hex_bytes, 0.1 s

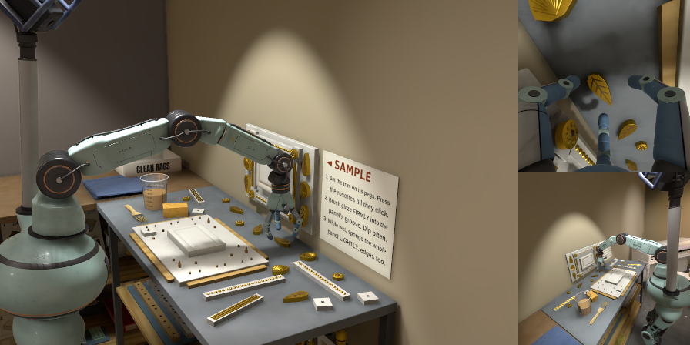R 85 705 1729, 5 100 3, -94 3 34, 77, tips 0 -47 146, 41 24 147, -40 23 146. Base. Camera 755, 0 27 96, 100 -1 0

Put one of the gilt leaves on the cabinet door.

8107F8863800800800745800800800800800800800800800800800800
